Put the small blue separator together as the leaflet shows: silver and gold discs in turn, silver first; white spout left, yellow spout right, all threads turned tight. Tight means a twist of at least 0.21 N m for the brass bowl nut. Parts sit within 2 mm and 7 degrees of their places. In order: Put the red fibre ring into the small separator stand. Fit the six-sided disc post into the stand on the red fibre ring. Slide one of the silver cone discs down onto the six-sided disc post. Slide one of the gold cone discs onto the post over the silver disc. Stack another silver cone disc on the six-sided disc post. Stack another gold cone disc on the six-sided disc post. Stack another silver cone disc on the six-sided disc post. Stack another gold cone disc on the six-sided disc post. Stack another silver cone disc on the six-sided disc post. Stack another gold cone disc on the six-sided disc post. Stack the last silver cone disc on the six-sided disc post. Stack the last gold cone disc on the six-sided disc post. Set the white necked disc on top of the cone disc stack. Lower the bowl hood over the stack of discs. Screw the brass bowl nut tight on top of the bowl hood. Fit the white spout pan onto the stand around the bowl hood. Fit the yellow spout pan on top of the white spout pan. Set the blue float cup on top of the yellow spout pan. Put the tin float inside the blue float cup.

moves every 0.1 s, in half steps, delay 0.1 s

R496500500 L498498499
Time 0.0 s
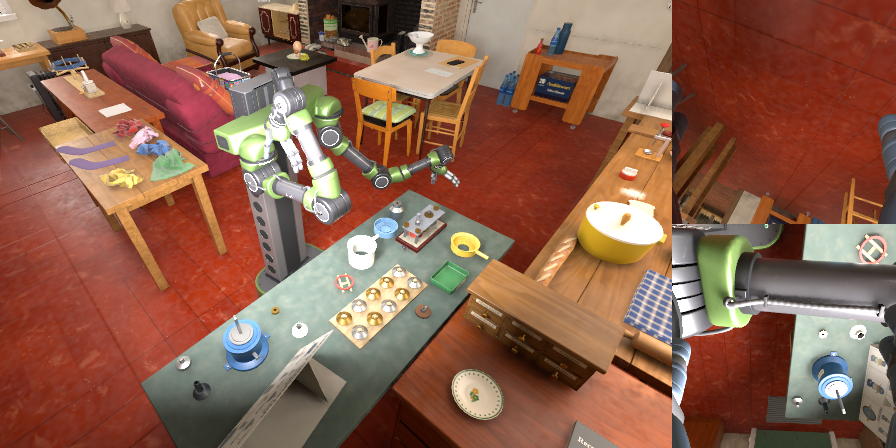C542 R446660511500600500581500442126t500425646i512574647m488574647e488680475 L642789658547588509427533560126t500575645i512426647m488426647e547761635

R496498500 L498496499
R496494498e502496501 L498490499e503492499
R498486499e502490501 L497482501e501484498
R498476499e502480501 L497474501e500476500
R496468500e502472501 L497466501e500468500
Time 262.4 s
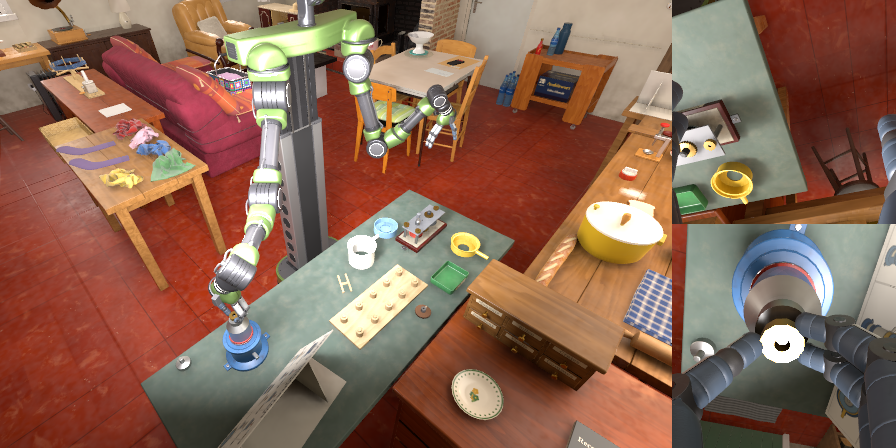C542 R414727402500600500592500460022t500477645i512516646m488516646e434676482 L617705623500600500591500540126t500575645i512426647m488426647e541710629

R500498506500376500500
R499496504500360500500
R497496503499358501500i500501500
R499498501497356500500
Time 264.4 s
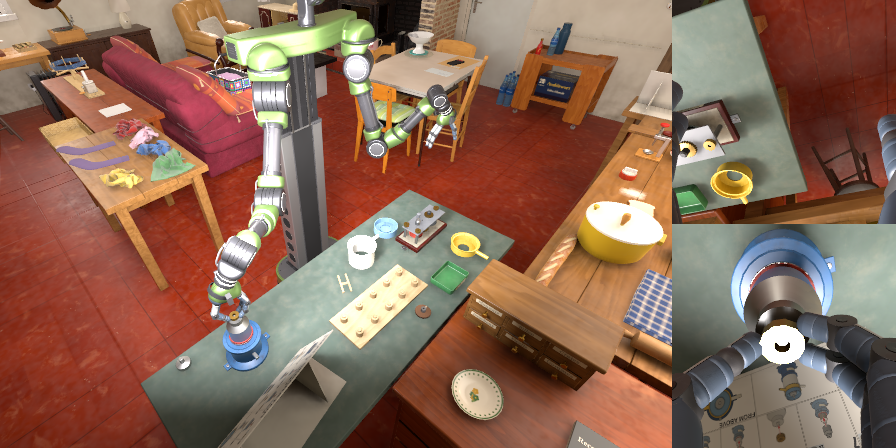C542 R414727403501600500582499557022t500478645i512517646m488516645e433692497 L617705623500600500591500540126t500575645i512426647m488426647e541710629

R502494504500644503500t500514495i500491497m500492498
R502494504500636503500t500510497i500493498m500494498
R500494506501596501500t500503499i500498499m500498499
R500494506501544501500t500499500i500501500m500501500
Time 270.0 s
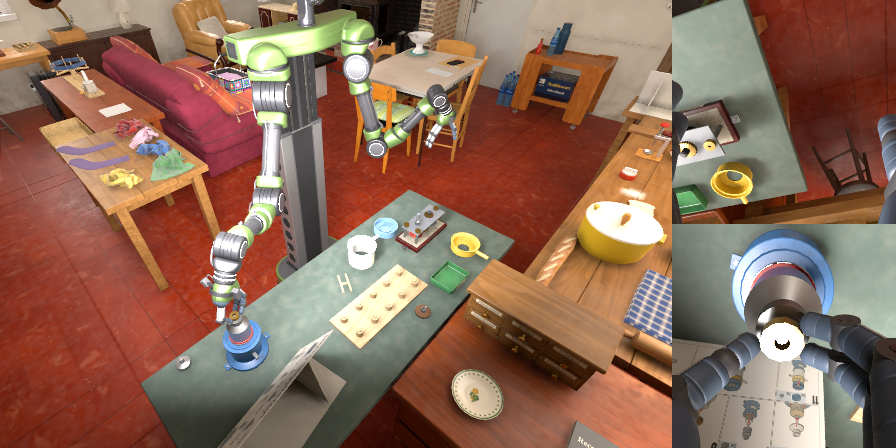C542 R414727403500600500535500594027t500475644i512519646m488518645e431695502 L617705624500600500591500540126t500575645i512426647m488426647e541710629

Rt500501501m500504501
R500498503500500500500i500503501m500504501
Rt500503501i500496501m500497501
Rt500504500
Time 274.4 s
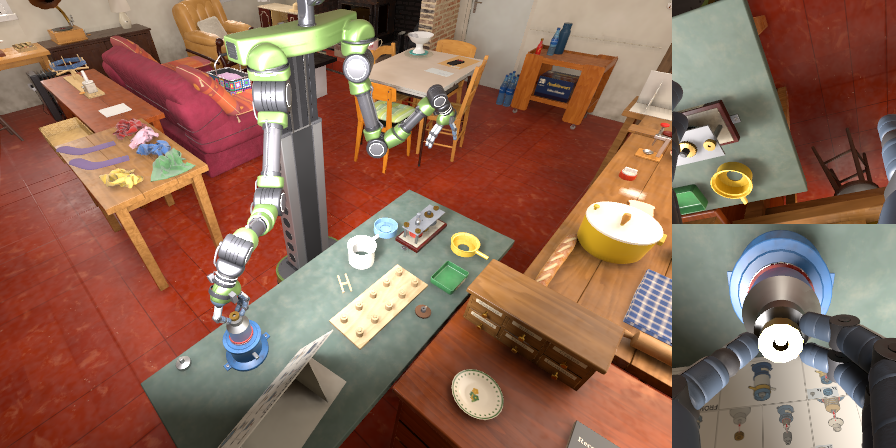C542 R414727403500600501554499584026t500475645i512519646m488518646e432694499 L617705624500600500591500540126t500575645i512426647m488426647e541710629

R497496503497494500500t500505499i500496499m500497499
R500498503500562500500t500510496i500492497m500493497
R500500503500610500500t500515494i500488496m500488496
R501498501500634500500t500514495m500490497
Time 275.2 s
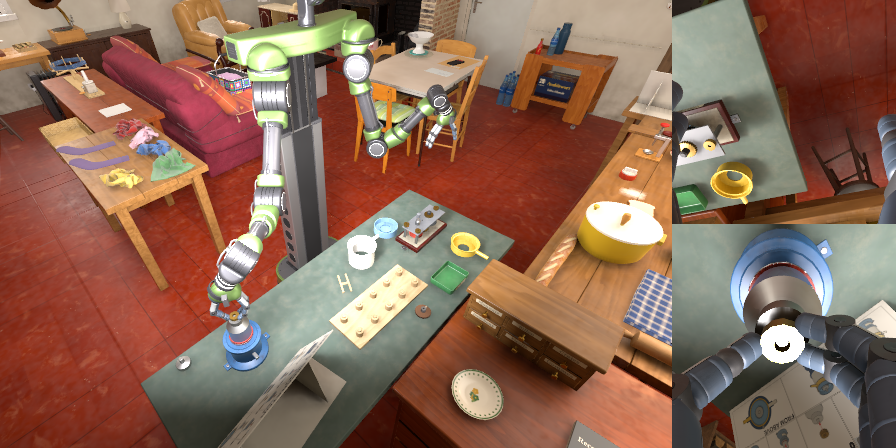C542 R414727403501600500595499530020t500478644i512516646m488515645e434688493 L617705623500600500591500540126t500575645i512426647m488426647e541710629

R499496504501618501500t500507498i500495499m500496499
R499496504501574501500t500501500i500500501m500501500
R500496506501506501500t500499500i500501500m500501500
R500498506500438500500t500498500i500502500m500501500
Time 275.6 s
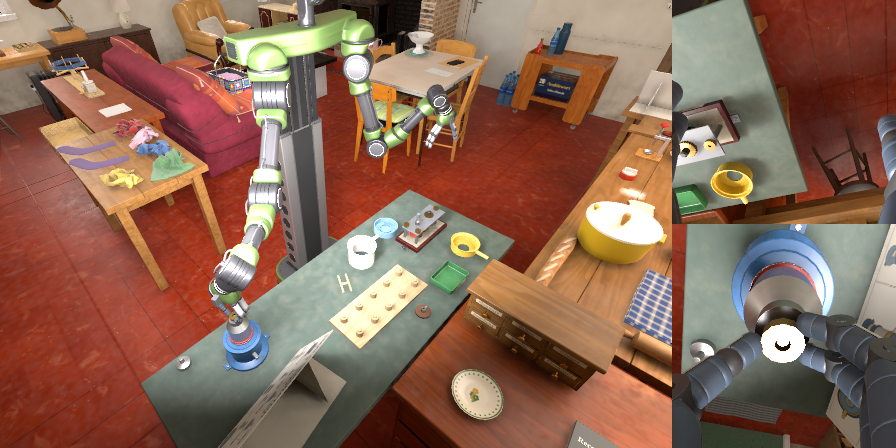C542 R414727402500600500591500459023t500477645i512517647m488516646e434677482 L617705623500600500591500540126t500575645i512426647m488426647e541710629

R502498504500390500500i500501499
R499498504500366500500
R499496504499360501500
R497496503499358501500
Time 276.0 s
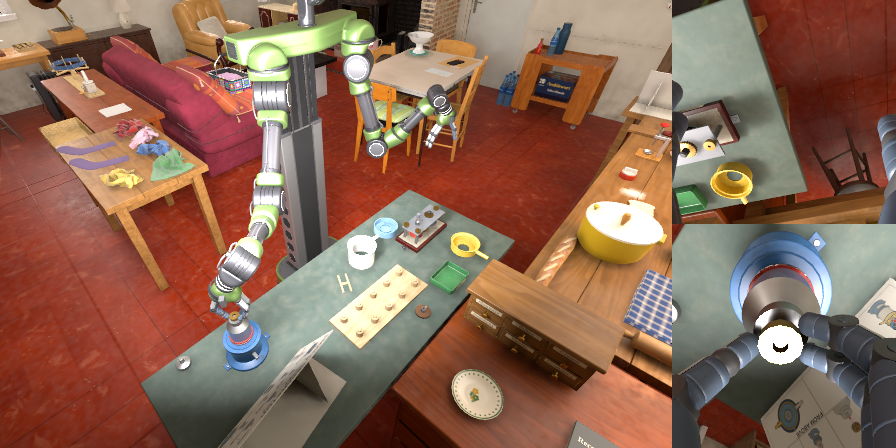C542 R414727403501600501598499517026t500475645i512518646m488517646e435685489 L617705624500600500591500540126t500575645i512426647m488426647e541710629

R499498501497356500500
R499498501497356500500
R497498503497382500500
R497496503497426500500
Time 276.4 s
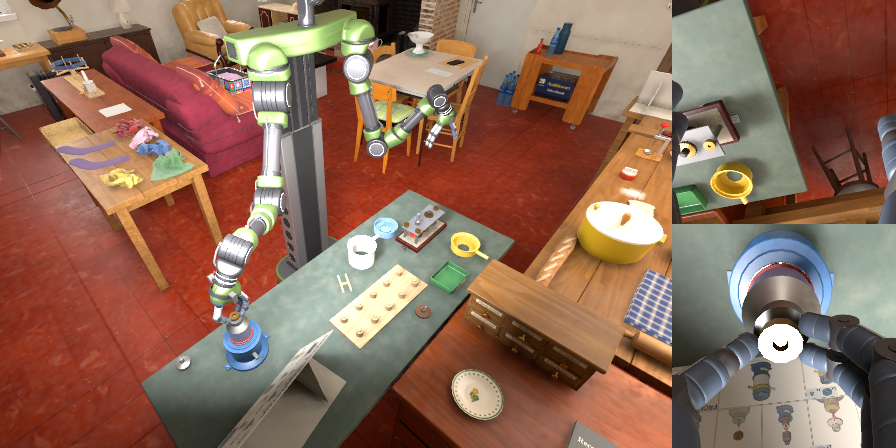C542 R414727403501600501554499584026t500475645i512518646m488517646e432694499 L617705624500600500591500540126t500575645i512426647m488426647e541710629

hold
Ri500501500m500501500
Rt500502500
Rt500503500
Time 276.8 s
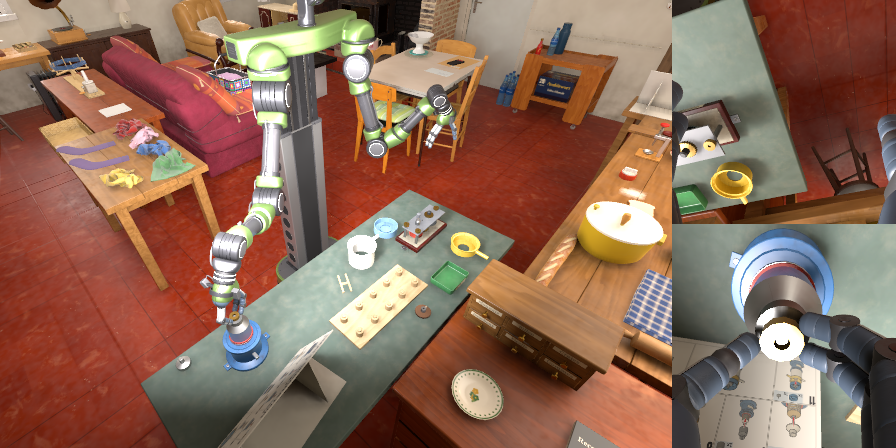C542 R414727403500600500533500594026t500476644i512519646m488518646e430695502 L617705624500600500591500540126t500575645i512426647m488426647e541710629

Rt500502501i500499501m500500501
R500498503500502500500t500499501i500501501m500501501
R500498503500510500500t500504499i500497499m500497499
R500498503500548500500t500508497i500494498m500493498
R500498503500592500500t500510496i500493497m500492497
R500498503501626501500t500508497i500495498m500495498
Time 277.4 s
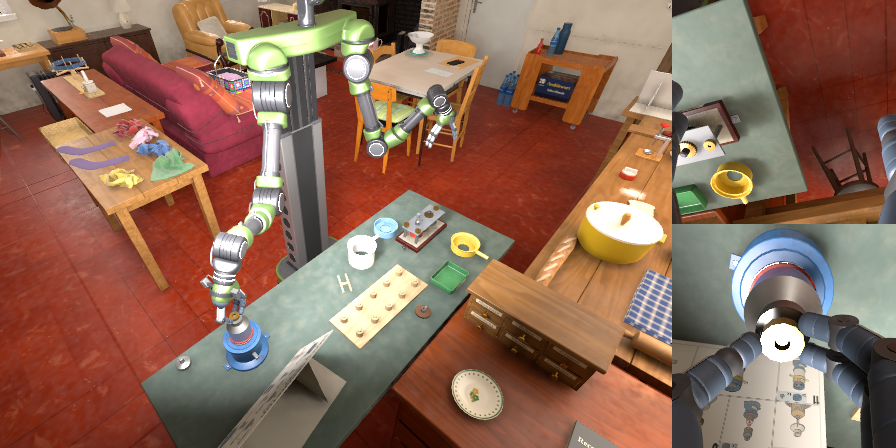C542 R414727403501600500540500591022t500477645i512517646m488516646e431695501 L617705624500600500591500540126t500575645i512426647m488426647e541710629

R500496503500640503500t500509497i500495498m500495498
R500496503500644503500t500511496i500494498m500494498
R500496503500644503500t500512496i500493498m500493498
R500496503500644503500
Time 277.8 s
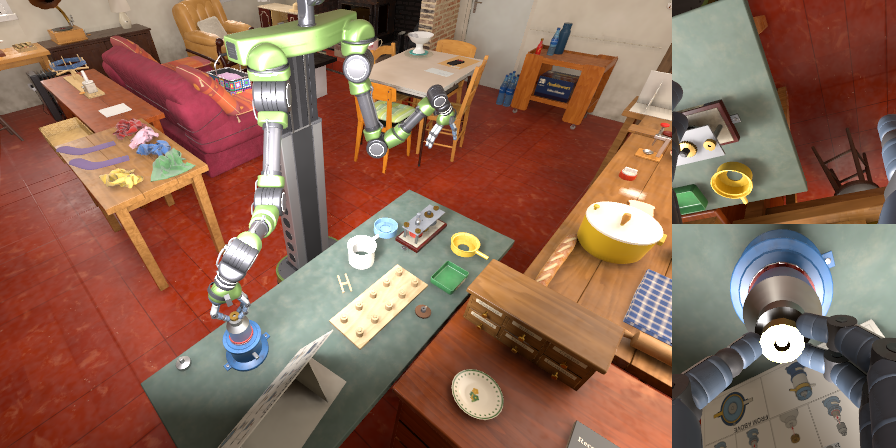C542 R414727403501600500592499539021t500478644i512517645m488515645e434689494 L617705623500600500591500540126t500575645i512426647m488426647e541710629

R499496504500636503500t500509497i500494498m500494498
R500494506500596503500t500503499i500498499m500498499
R500496506501542501500t500499500i500501500m500501500
R500496506500470500500t500498500i500501500m500501500
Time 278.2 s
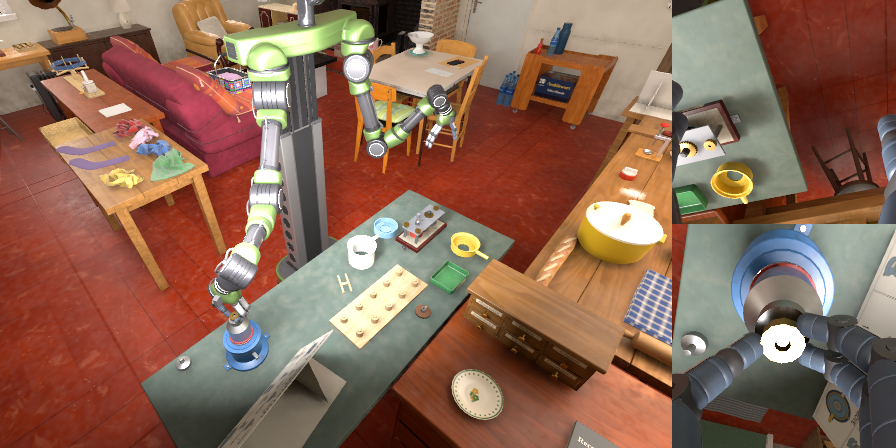C542 R414728402500600500593500464021t500478644i512517645m488516645e434677483 L616705623500600500591500540126t500575645i512426647m488426647e541710629

R502496504501412499500i500501500
R500498506500374500500
R499496504500360500500
R497498503499358501500
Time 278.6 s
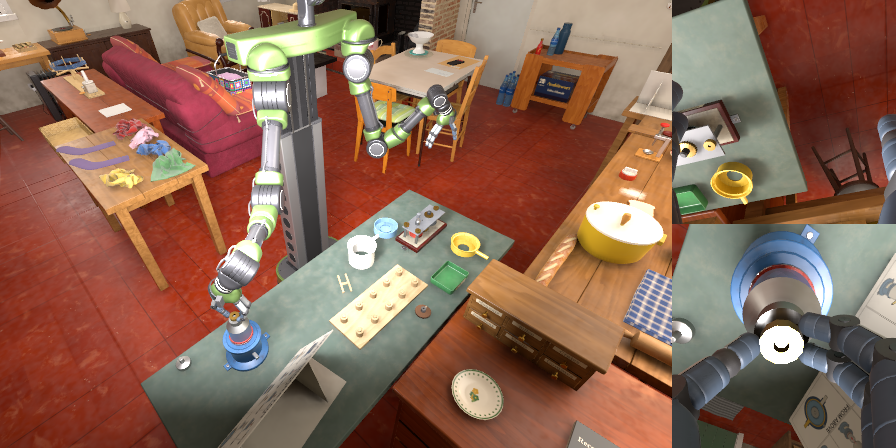C542 R414727403501600501600499497025t500476644i512518645m488517646e435683488 L617705624500600500591500540126t500575645i512426647m488426647e541710629

R499496501497358500500
R499498501497358500500
R497498503497364500500t500498501i500499501m500501501
R497496503497404500500t500503500i500499500m500498500
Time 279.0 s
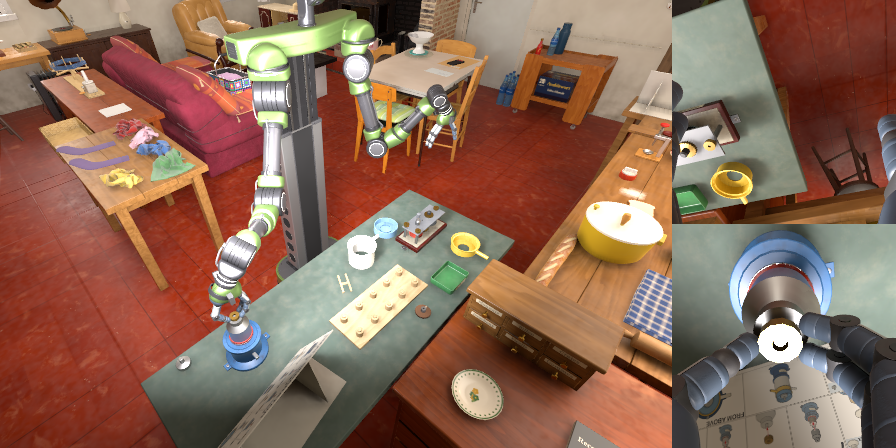C542 R414727403501600501570499571026t500475644i512519645m488517646e433693498 L617705624500600500591500540126t500575645i512426647m488426647e541710629

R499496501497456500500t500509498i500494499m500494499
R499496501499530501500t500515496i500490497m500489497
R500500503500588500500t500510497i500492498m500492498
R500498503500626500500t500511497i500492498m500491497
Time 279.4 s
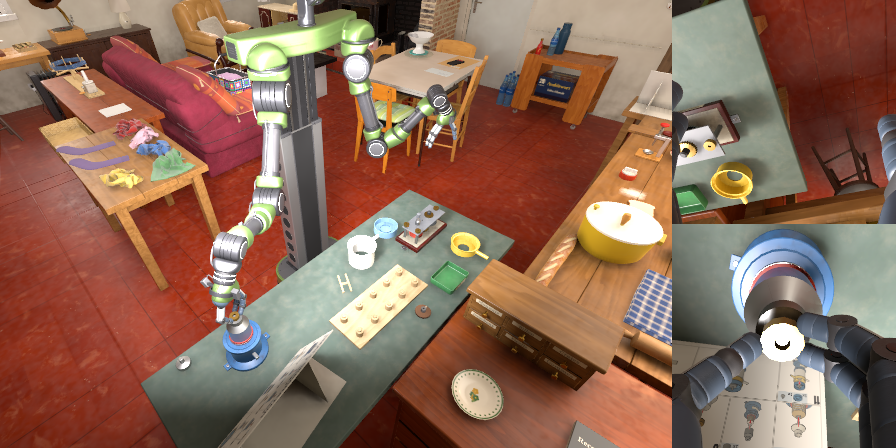C542 R414727403500600500537500593022t500478644i512517646m488516646e431695501 L617705624500600500591500540126t500575645i512426647m488426647e541710629

R500498503500634500500
R500498503500612503500t500513496i500491497m500491497
R499498504500584503500
R499498504500560503500
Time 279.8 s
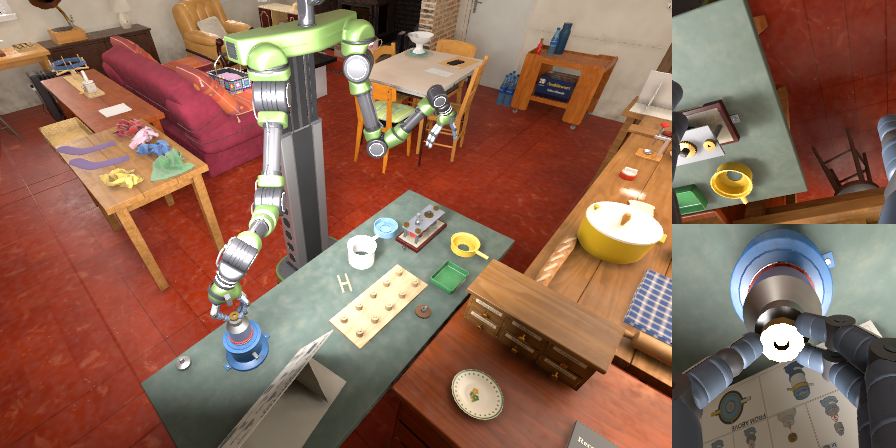C542 R414727403501600500590499543020t500478644i512516646m488514646e434690495 L617705623500600500591500540126t500575645i512426647m488426647e541710629

R499498504500552500500
R499498504500548500500
R499498504500552500500
R500498503500578500500
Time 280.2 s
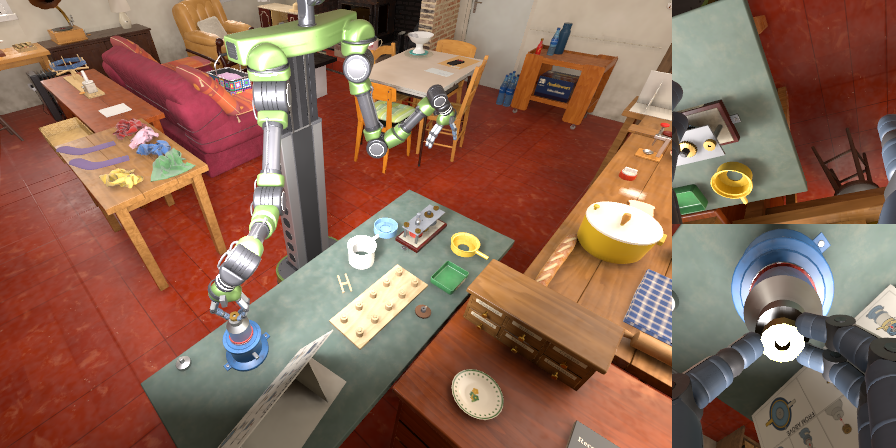C542 R414727403500600500599500515020t500478644i512516646m488515646e435686490 L617705623500600500591500540126t500575645i512426647m488426647e541710629

R499498504501600501500t500509497i500493497m500493497
R499498504501584501500t500503499i500498499m500497499
R500498506501540501500t500499500i500501500m500501500
R500498506500470500500t500498500i500502500m500502500
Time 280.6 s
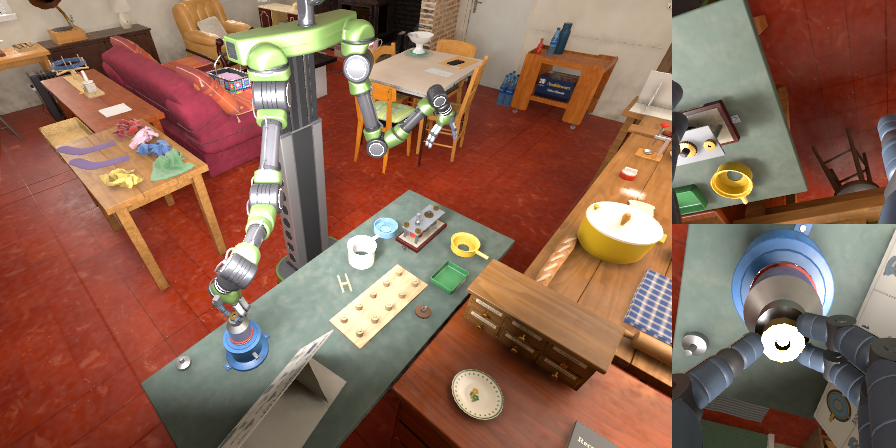C542 R414727402500600500595500470021t500478644i512517646m488515646e434677483 L617705624500600500591500540126t500575645i512426647m488426647e541710629

R500498506501412499500t500497500i500502500m500502500
R500498506500374500500t500498500
R500496503500360500500
R499496504499358501500t500502500
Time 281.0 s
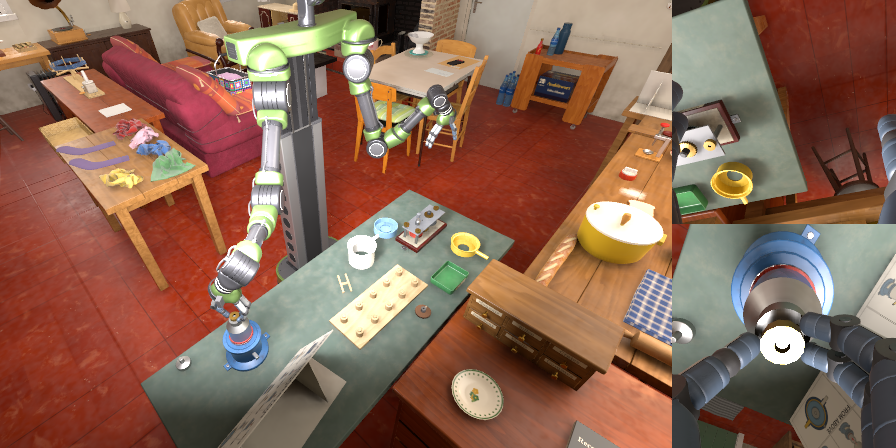C542 R414728403501600501599499487026t500476644i512519646m488518646e435683488 L617705623500600500591500540126t500575645i512426647m488426647e541710629

R499496501497358500500t500503500
R499498501497358500500t500504500
R499498501497364500500t500498501i500499501
R499498501497404500500t500502500i500499500m500498500
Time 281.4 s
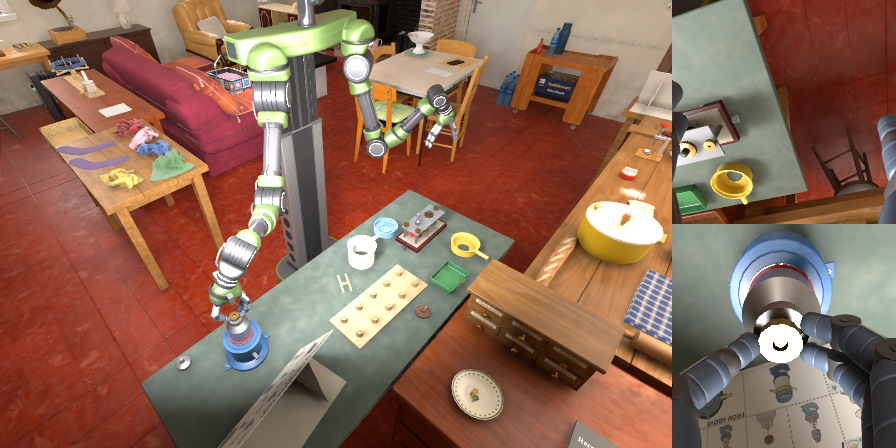C542 R414727403500600501570499571026t500476645i512519646m488518646e433693498 L617705624500600500591500540126t500575645i512426647m488426647e541710629

R497496503497456500500t500508498i500495499m500494499
R500496503500530500500t500514496i500490497m500489497
R499498504500588500500t500513495i500489496m500490496
R500498503500626500500t500514495m500490496
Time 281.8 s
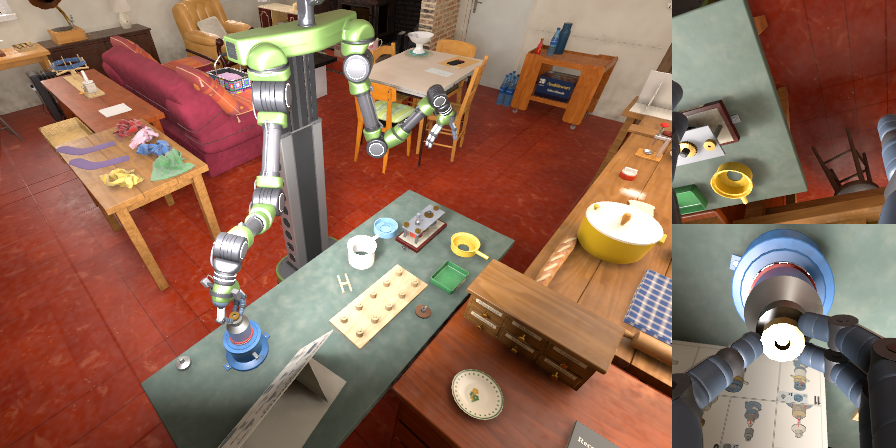C542 R414727403500600500541500591021t500478645i512517646m488515646e431695501 L617705624500600500591500540126t500575645i512426647m488426647e541710629

R500498503499640501500
R500496503500644503500i500491497m500491497
R499496504500644503500
R499496504501644501500
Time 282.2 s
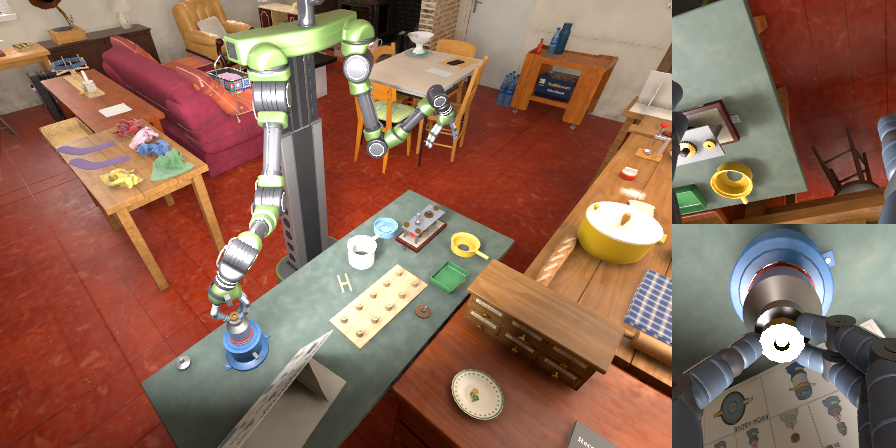C542 R414728403501600500592499539020t500478644i512516645m488514645e434689494 L617705623500600500591500540126t500575645i512426647m488426647e541710629

R499496504501636501500t500510497i500493498m500493498
R499496504501596501500t500504499i500498499m500498499
R500496506501544501500t500499500i500501500m500501500
R500496506500470500500t500498500i500502500m500502500
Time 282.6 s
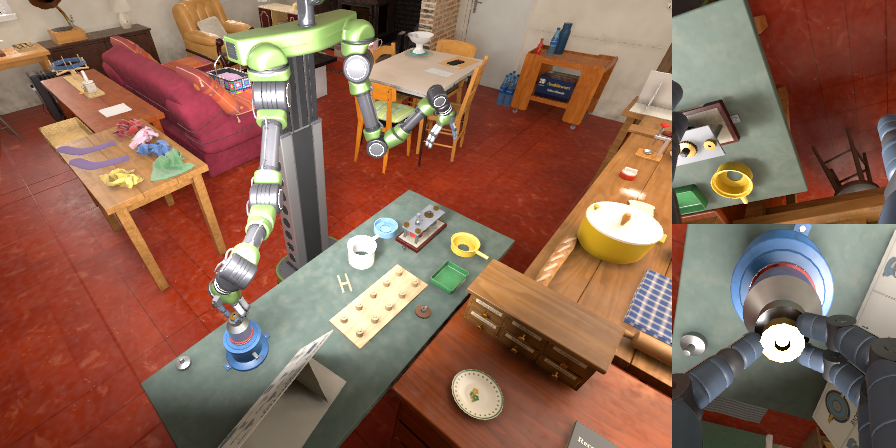C542 R414728402501600500595499470020t500478644i512517646m488515646e434677483 L617705623500600500591500540126t500575645i512426647m488426647e541710629

R502496504500412500500t500497500
R500498506500374500500
R499496504499360501500t500499500
R499498504499358501500
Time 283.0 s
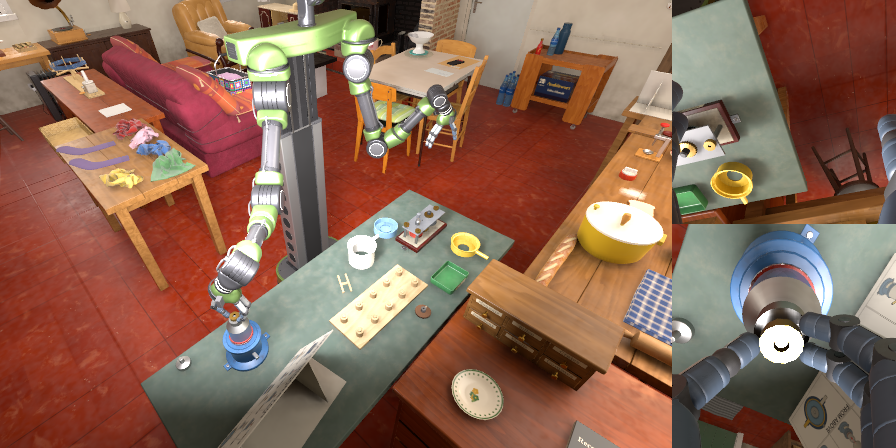C542 R414728403501600500599499487026t500476645i512519646m488517646e435683488 L617705623500600500591500540126t500575645i512426647m488426647e541710629

R497498503499358501500
R499498501499358501500
R496496502497364500500
R497496500497404500500
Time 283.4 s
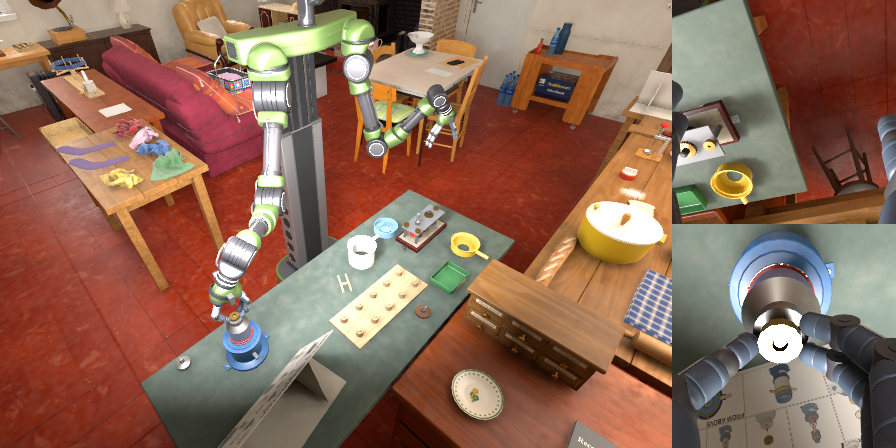C542 R414728403500600501570499571026t500475645i512519646m488517646e433693498 L617705624500600500591500540126t500575645i512426647m488426647e541710629

R497496503497448500500
Rt500501500i500503500m500503500
Rt500503500
R500500503t500502500m500504500
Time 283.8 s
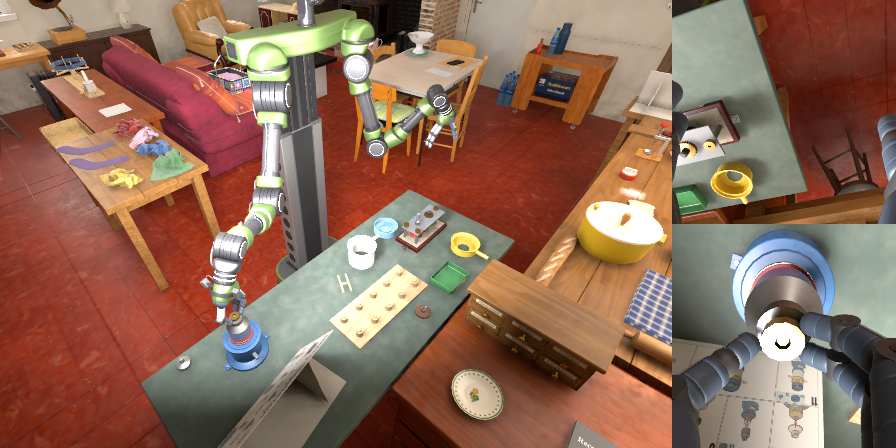C542 R414727403500600500535500594027t500475645i512519646m488517646e431695502 L617705624500600500591500540126t500575645i512426647m488426647e541710629

Rt500501500i500502500m500504500
Rt500503501i500497501m500498501
hold
R500498503500526500500t500499500i500499500m500500501
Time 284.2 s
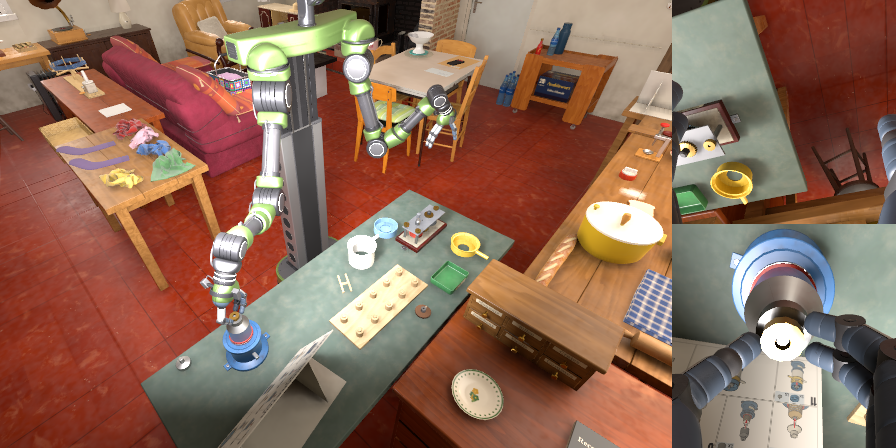C542 R414727403500600500534500594028t500477645i512522646m488521646e430695502 L617705624500600500591500540126t500575645i512426647m488426647e541710629

R500498503501570499500t500502499i500499499m500499499
R500498503500612500500t500508497i500496498m500496498
R500496503500634500500t500514495i500492497m500491496
R500496503500642503500t500515495i500492497m500492497
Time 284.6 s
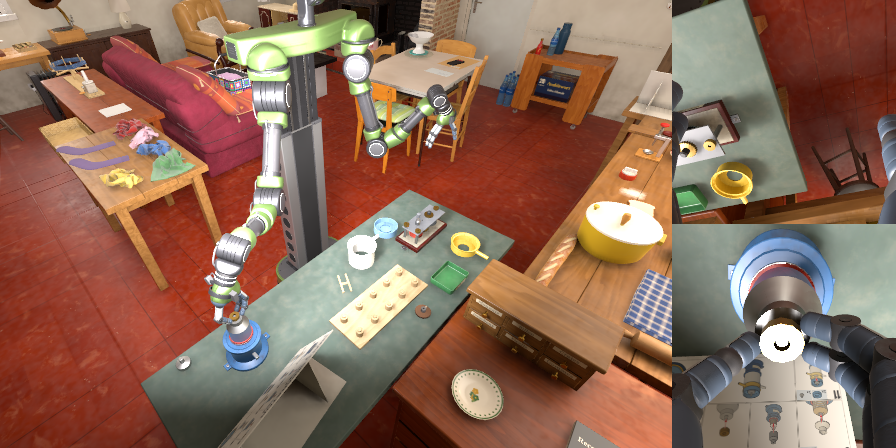C542 R414728403501600501561499579025t500477645i512519646m488519646e432694500 L617705624500600500591500540126t500575645i512426647m488426647e541710629

R502496504500644503500t500515495i500492498m500492498
R502494504500644503500
R502494504500644503500
R500494506501618501500t500507498i500496499m500496499
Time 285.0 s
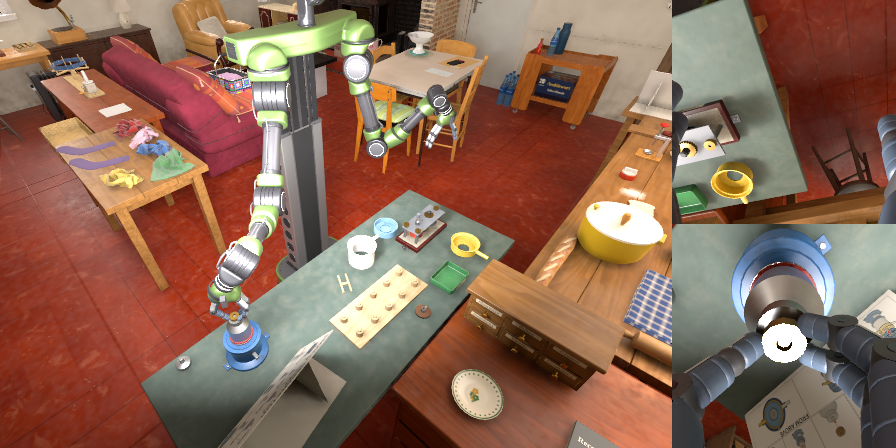C542 R414728402501600500600499509021t500479645i512517645m488516645e435685490 L616705623500600500592500540126t500575645i512426647m488426647e541710629

R500496506501574501500t500500499i500500499m500500499
R502496504501506501500t500498500i500501500m500502500
R502496504500440500500i500502500
R502496504500390500500m500501500
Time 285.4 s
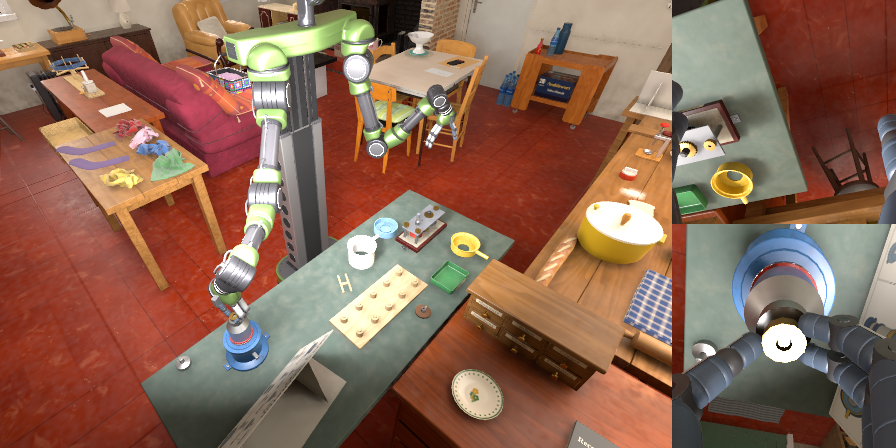C542 R414728402500600500592500460024t500477645i512518645m488518645e434676482 L617705623500600500591500540126t500575645i512426647m488426647e541710629

R500496506500366500500i500501500
R499498504500358500500
R499498504500358500500
R499498501499358501500
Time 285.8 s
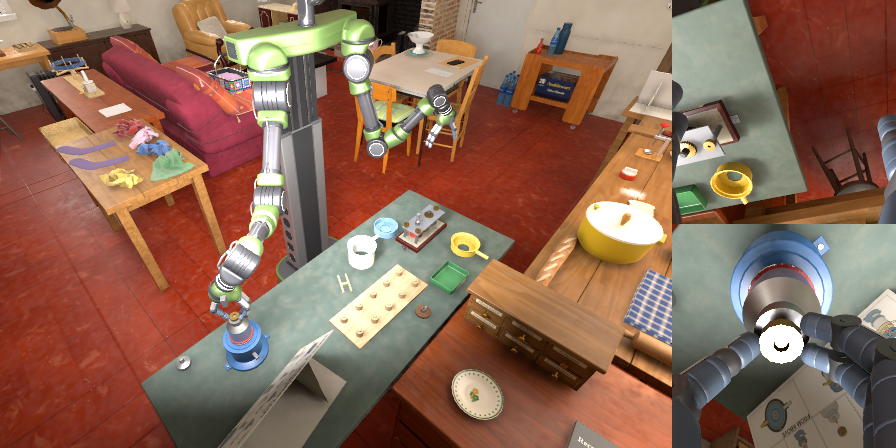C542 R414728403501600501596499527026t500476645i512519645m488518645e434688492 L617705624500600500591500540126t500575645i512426647m488426647e541710629

R499498501497358500500
R497496503497382500500t500500501i500502501m500502501
R497496503497428500500t500505499i500498500m500498500
R499498501499494501500t500511497i500494499m500494499
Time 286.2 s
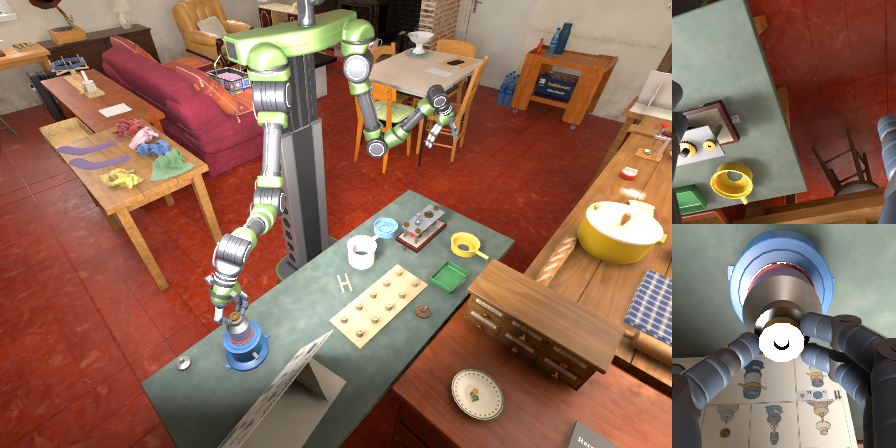C542 R414728403500600501547499588027t500476645i512520646m488519646e431695501 L617705623500600500591500540126t500575645i512426647m488426647e541710629

R500498503500562500500t500514495i500490497m500490497
R502498504500610500500
R502498504500634500500t500514495i500491497m500490497
R502498504499642501500m500491497
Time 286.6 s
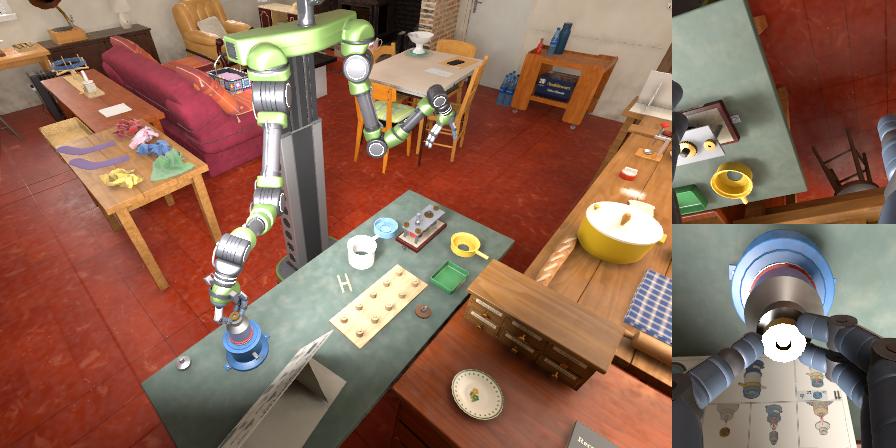C542 R414728403501600501561499579021t500478644i512517645m488516645e432694499 L617705623500600500591500540126t500575645i512426647m488426647e541710629

R502496504500646503500
R502496504500646503500i500492498
R502496504501646501500
R502496504502620504500t500507498i500496499m500496499
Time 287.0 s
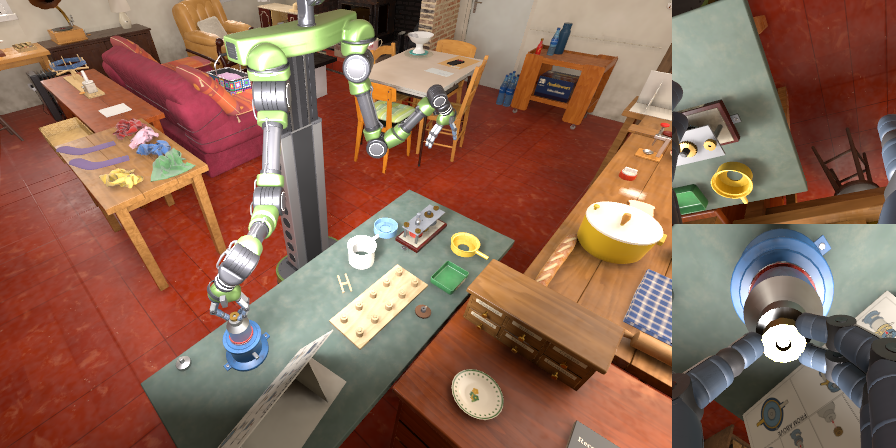C542 R414728403501600500599499510021t500478644i512516645m488516645e434685490 L616705623500600500592500540126t500575645i512426647m488426647e541710629

R499496504502576504500t500501500i500501500m500499500
R499496504502526504500t500498500i500503500m500501500
R499496504501488501500t500498500i500504500
R499496504500466500500
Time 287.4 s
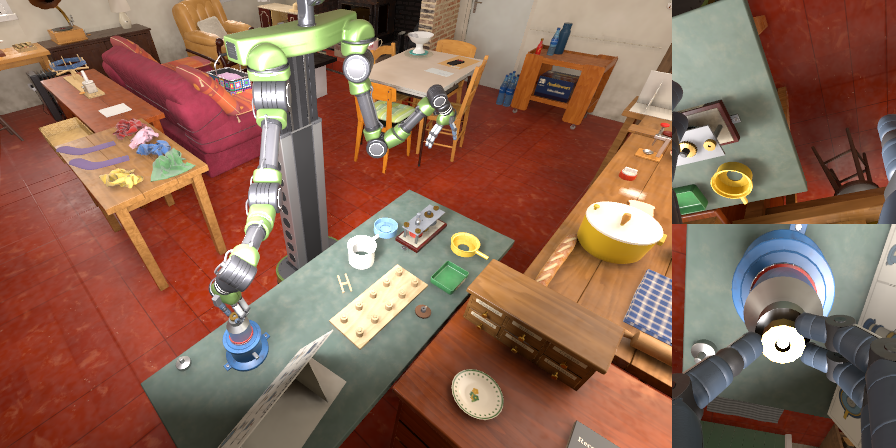C542 R414728403500600500592500460022t500478645i512516645m488517646e434676482 L617705624500600500591500540126t500575645i512426647m488426647e541710629

R499498504500456500500
R500498503500454500500
R500498503500454500500m500500499
R500498503500436500500t500501500
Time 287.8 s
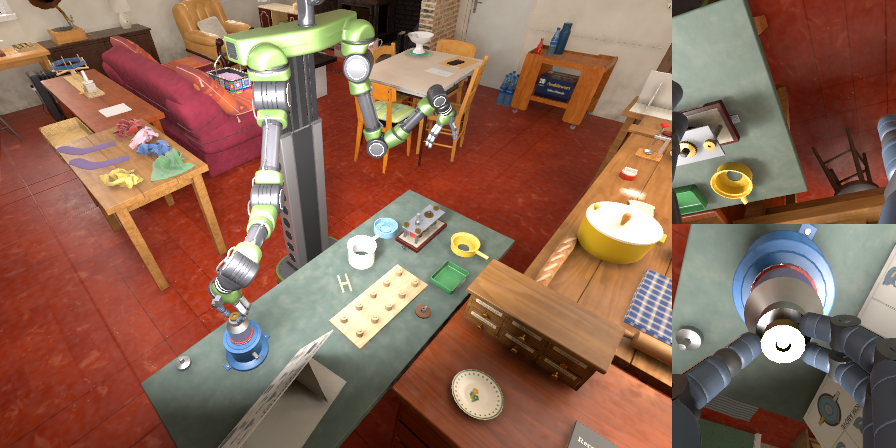C542 R414728403500600500597500477026t500476645i512519645m488519646e435680485 L617705624500600500591500540126t500575645i512426647m488426647e541710629

R500498503499406499500
R500498503499378499500t500502500
R500498503500364500500
R499496504499360501500t500502499
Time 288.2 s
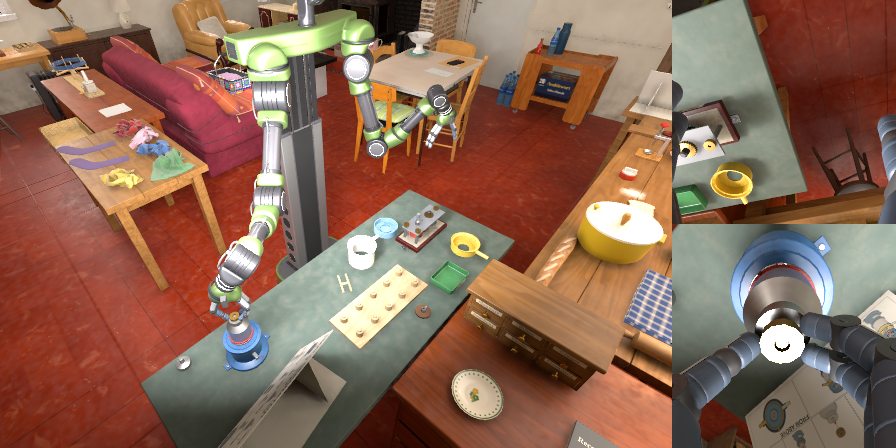C542 R414728403501600500596499528025t500476645i512519645m488519645e434688492 L617705623500600500591500540126t500575645i512426647m488426647e541710629

R499496504499358501500t500502499
R499496501497382500500t500501500i500502501m500502501
R499498501497428500500t500505499i500498500m500499500
R499498501499494499500t500510497i500494499m500494499
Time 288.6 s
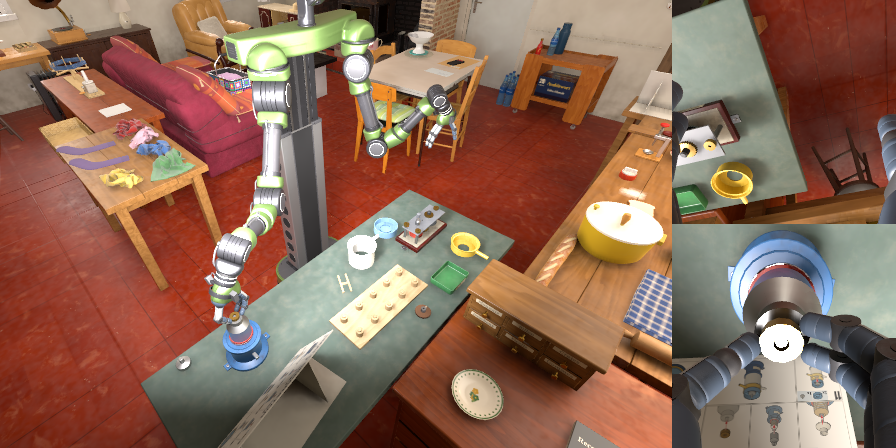C542 R414728403500600501554499584026t500476645i512519645m488519645e431695501 L616705624500600500591500540126t500575645i512426647m488426647e541710629

R500498503500562500500t500513495i500491497m500491497
R502498504500610500500t500512496
R502498504500634500500t500513496i500492498m500493498
R502496504499644501500
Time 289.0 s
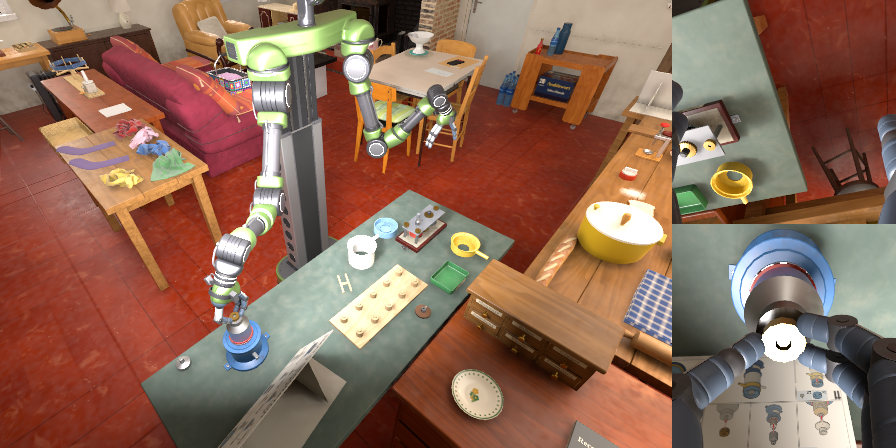C542 R414728403501600501561499580020t500479644i512517645m488516645e432694500 L617705623500600500591500540126t500575645i512426647m488426647e541710629

R499496507501646501500m500495499
R500496506500476500500m500497499
hold
hold
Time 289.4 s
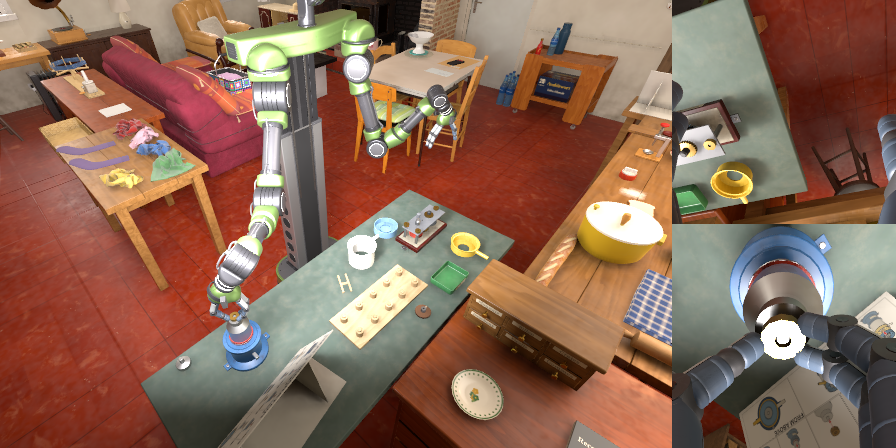C542 R414728402502600500597498524020t500479644i512517646m488514644e434687491 L617705623500600500592500540126t500575645i512426647m488426647e541710629

Ri500490497m500498500
Rt500514496i500488496m500498500
Rt500510497i500492497
R497496509500500503500t500503499i500498499m500499499
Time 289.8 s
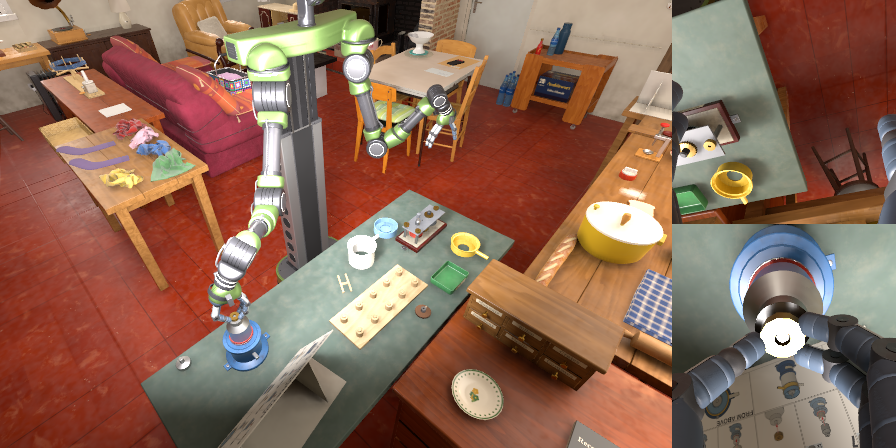C542 R414728402502600500581499559019t500480644i512518646m488514645e433691496 L617705624500600500591500540126t500575645i512426647m488426647e541710629

R496496513499492504500t500499499i500501500m500500499
R496496513499462504500t500498500i500502500m500502500
R497498511500430503500t500499500i500502500
R496498507501406501500i500502500m500501500
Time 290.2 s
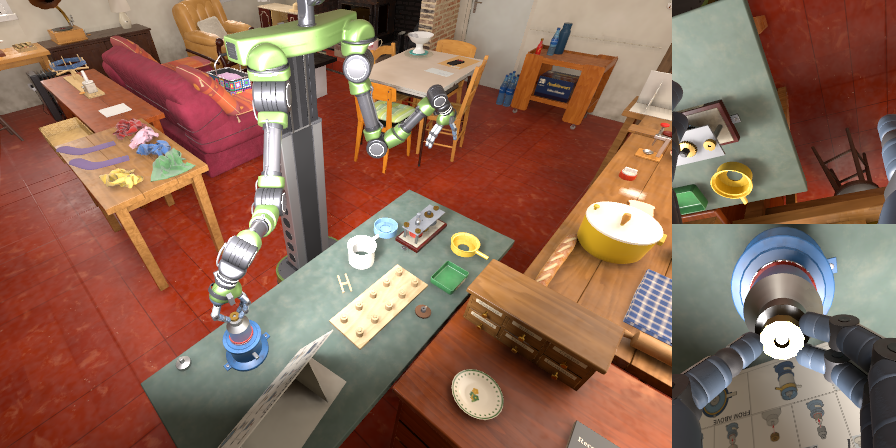C542 R414727402500600499579500561023t500477645i512519646m488515645e433693498 L617705623500600500591500540126t500575645i512426647m488426647e541710629

R499498504500406500500
R499496501499432499500t500501499
Rm500500499
Rt500502499
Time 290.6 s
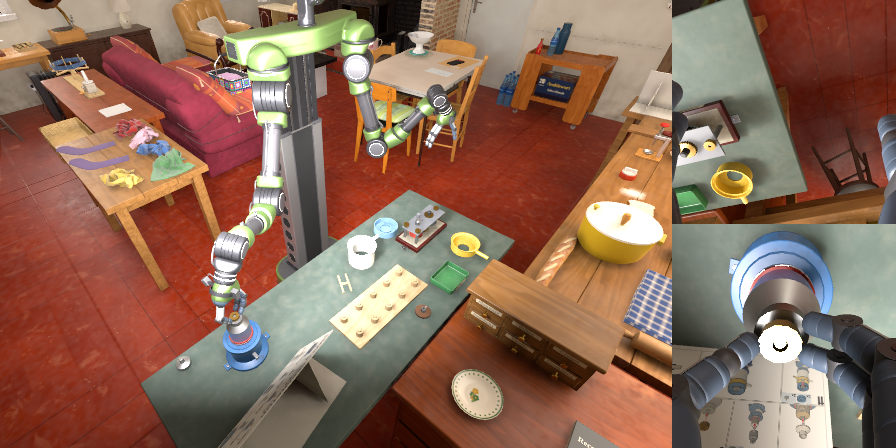C542 R414727403500600500537500593026t500475645i512521646m488517645e431696502 L616705624500600500591500540126t500575645i512426647m488426647e541710629

R500498503
hold
Rt500499500m500504502
Rt500498501i500496500m500500502
R500498503500502500500t500498501
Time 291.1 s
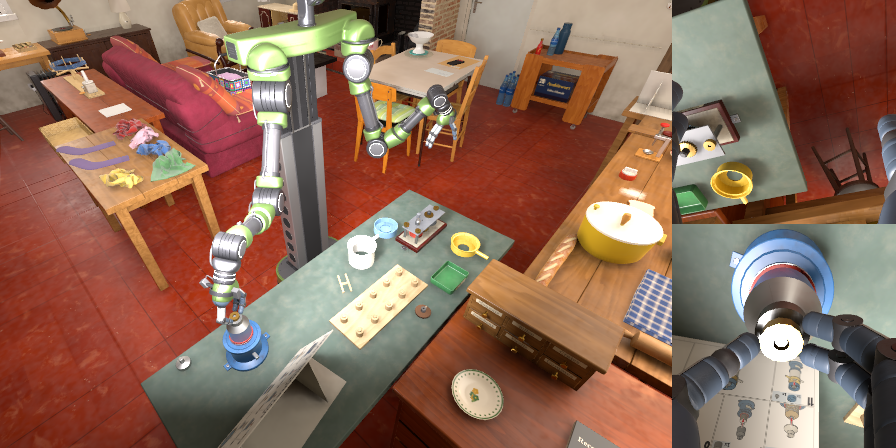C542 R414727403500600500532500595027t500475644i512521646m488518644e430696502 L617705623500600500591500540126t500575645i512426647m488426647e541710629

Rt500498501i500496500m500497501
R500498503500504500500t500505499i500497499m500498499
R500498503500512500500t500515496i500491497m500491497
R500498503499526501500t500504500i500499500m500499500
